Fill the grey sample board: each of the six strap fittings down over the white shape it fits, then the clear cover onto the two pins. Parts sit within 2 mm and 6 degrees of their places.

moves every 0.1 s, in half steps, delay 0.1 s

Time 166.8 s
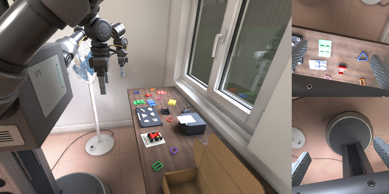C527 R458560385500600500518500402110e477477326 L455582503500600500482500598110e397505518

hold
R500496500 L500494500
R500484500e500484500 L500484500e500484500
R500466500e500466500 L500466500e500466500
R499448498e499450498 L499450498e500452500
R499438498e495444497 L499438498e499446498
R499442498e497446497 L499442498e499448498
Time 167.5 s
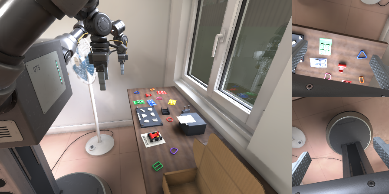C527 R458554385500600500518500402110e477471326 L455576503500600500482500598110e397500518

R500448500e498450499 L500446500e499450498
R500456500e501456502 L500456500e500454500
R500456500e501454502 L500456500e500454500
R500454500e501452502 L500454500e500452500
R499454498e502452501 L500452500e500452500
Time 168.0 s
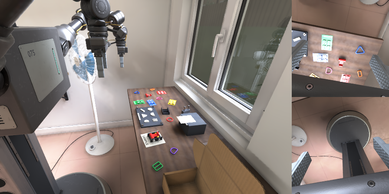C527 R458542385500600500518500402110e476460326 L455564503500600500482500598110e397489517

R500462500e505458503 L500460500e501456502
R500478500e506472505 Le501472502
hold
R500500500
L500498500
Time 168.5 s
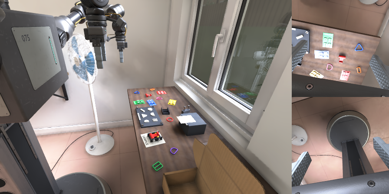C527 R458535385500600500518500402110e477451327 L455557503500600500482500598110e397480518

hold
hold
B502500499
L500500500 B512500496
B527500491
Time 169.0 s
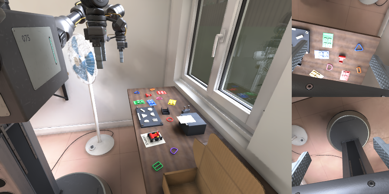C527 R458535385500600500518500402110e477452326 L455557503500600500482500598110e397480518

B542499485
B553499481
B560499479
B561499480
L498498499 B556499480
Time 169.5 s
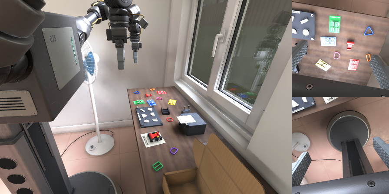C527 R480535385500600500513500401110e496452325 L484557502500600500487500599110e426480520

B547499484
B534500489
B519500494
hold
hold
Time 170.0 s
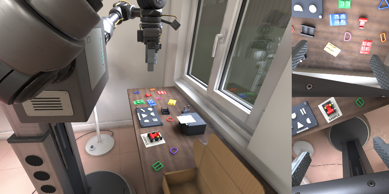C527 R504535383499600500508500400110e516452322 L513557500499600500492500600110e456480521

hold
hold
hold
hold
hold
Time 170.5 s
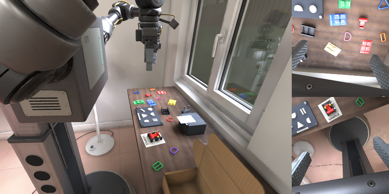C527 R502535383500600500507500400110e515452322 L512557500500600500492500600110e456480521

hold
L498508507500504500460
L501524518500510500460
L502548537500520500460
L502568556500528500469
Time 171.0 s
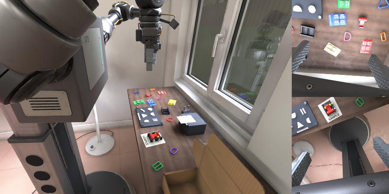C527 R502535383500600500507500400110e515452322 L512559501500600500495500600097e456482521

L501590577500534500500
L501606591500538500500
L502612599502542499500e493582521
L502614601501542498500e496580516
L501614604501542498500e503578512
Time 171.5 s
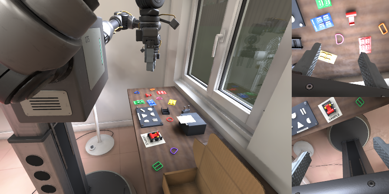C527 R502535383500600500507500400110e515452322 L512579518499600499522501598066e455496526

L501614604502542499500e514568506
L501612604502542499500e527564500
L501614604502542499500e538562495
L504606601501540498500e549560488
L505596598501540498500e561558480
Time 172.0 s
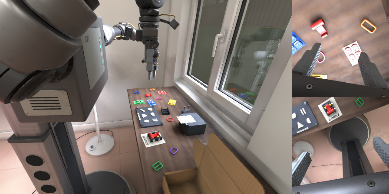C527 R502535383500600500507500400110e515452322 L512606543499600500553501585066e459512527

L503580589501540498500e562556476
L503566574501536498500e561560474
L504546551501528498500
L504532530499518498500
L502516514
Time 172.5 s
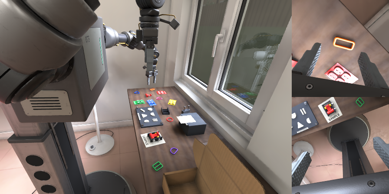C527 R502535383500600500508500400110e515451322 L512624562500600500575500566066e473525522

hold
L501500502502500499500
hold
hold
L504514493
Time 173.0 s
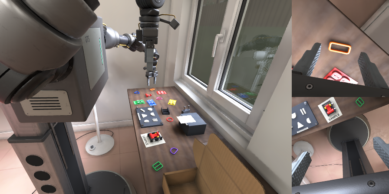C527 R502535383500600500507500400110e515451322 L512626564500600500578500563066e476528520

L509530487
L510542485
L507542490
L505538494
L501534498
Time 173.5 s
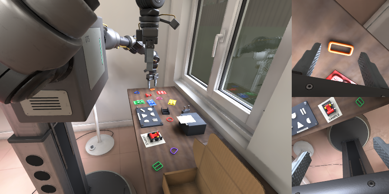C527 R502535383500600500507500400110e515451322 L514633562500600500578500563066e478532518

L499524498
L498514501
L500506500
hold
hold
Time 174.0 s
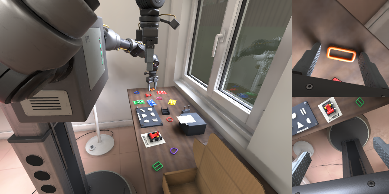C527 R502535383500600500507500400110e515451322 L514638562500600500578500563066e480537516

hold
L500498500500500500460
L500498500500500500460
L500498500500500500460
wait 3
L499500498500500500460
L499500498500500500460
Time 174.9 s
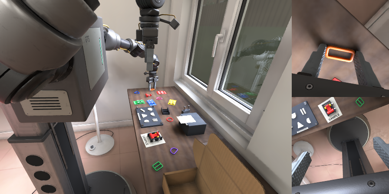C527 R502535383500600500507500400110e515451322 L514638562500600500578500563049e480537516

L500500500500500500490
L500500500500500500490
L500500500500500500490
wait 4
L500486500
L499468498
L497440490500506500500
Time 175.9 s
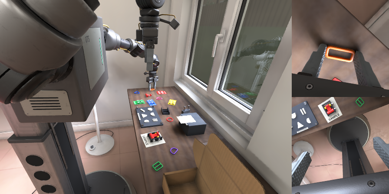C527 R502535383500600500507500400110e515452322 L514638561500600500578500563049e480537516

L495424474500512500500
L489432449500526500500
L484452423500538500500
L478478396499548502500
L475492378498552501500
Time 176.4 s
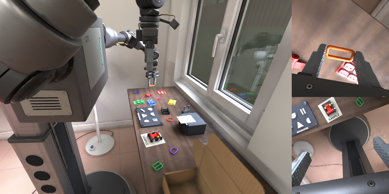C527 R502535383500600500507500400110e515452322 L512624553500600501586499551049e467522524

L473500362498556501500e453480516
L472500358498556501500
L472500358498556501500
L470500359498556501500
L472502358498556501500
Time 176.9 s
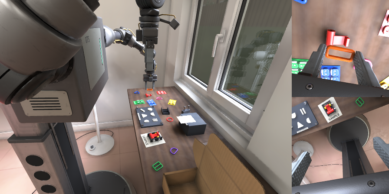C527 R502535383500600500507500400110e515452322 L506623523500600501600500510049e457518527

L472502358498556501500
L472500360498556501500
L470500359498556501500e565504479
L472502360499556502500
L472506367501556502500
